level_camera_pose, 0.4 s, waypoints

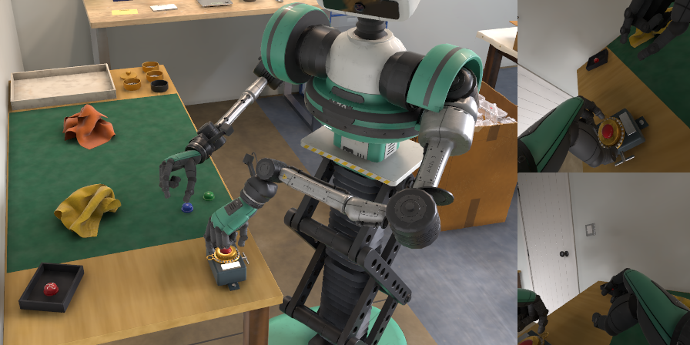R -179 846 1243, 2 57 -82, -80 -48 -35, 21, tips 15 22 124, 15 73 126, 6 43 74, -10 40 66, -22 39 60. L -56 913 1136, 1 100 3, 93 -1 37, 37, tips 15 -11 124, 15 -83 125, 7 -43 75, -10 -40 66, -21 -39 59. Base. Camera 983, 1 53 85, 100 -2 0
R455712561502557418420452465021t500500500i500500500m500500500r500500500l500500500 L486728534501600503593499537037t500500500i500500500m500500500r500500500l500500500 B500500500

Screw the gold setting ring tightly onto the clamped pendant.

R455711561503557418420452464021 L486730534501600502543498590037l500501500
